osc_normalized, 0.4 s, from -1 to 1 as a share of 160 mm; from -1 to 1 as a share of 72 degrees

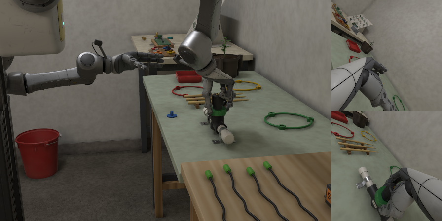R 588 -62 82, 0 0 -100, 91 42 0, 49, tips 13 17 134, 26 83 136, 6 83 136, -12 47 60. L 429 196 191, 78 -62 -7, -62 -78 -3, 104, tips 9 10 133, 25 -112 135, 7 -113 135, -11 -113 131. Camera 150 -1342 500, 20 93 -30, 98 -21 -2

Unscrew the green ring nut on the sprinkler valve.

[0.005, 0.001, -0.002, 0.005, -0.003, -0.249, -0.02, -0.006, -0.067, 0.004, 0.003, 0.044, 0.004, -0.003, 0.047, 0.009, 0.000, 0.000, 0.000, -0.003, 0.000, 0.001, 0.000, 0.000, 0.000, -1.00, 0.000, 0.000, 0.000, 0.000, 0.000, 0.000, 0.000, 0.000, 0.000, 0.000, 0.000, 0.000]
